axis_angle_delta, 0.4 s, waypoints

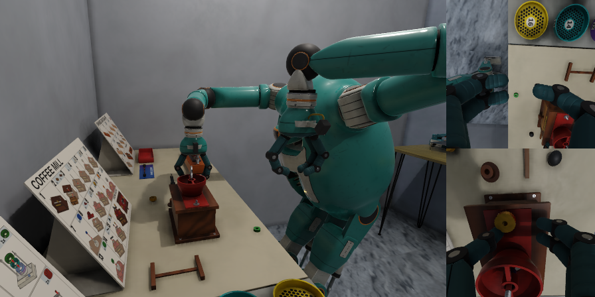R 488 -16 129, 1 1 -100, -100 -1 -1, 43, tips 0 -31 146, 12 28 146, -12 29 147. L 327 342 253, 0 0 -100, 100 1 0, 28, tips 0 23 129, 12 -22 130, -12 -22 130. Base. Camera 631 816 442, -28 -93 -24, -96 28 2

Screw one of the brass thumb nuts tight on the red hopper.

right position: 0.1 -2.0 0.0; rotation: -0.23 0.25 -0.94 0.7; gripper: 3.2; thumb: 0.0 0.1 0.0; index: 0.0 0.0 0.0; middle: 0.0 0.0 0.0
left position: 0.1 -0.1 0.0; gripper: 2.8; thumb: 0.0 0.0 0.1; index: 0.0 -0.1 0.0; middle: 0.0 0.0 0.0
base: 0.0 0.0 0.0
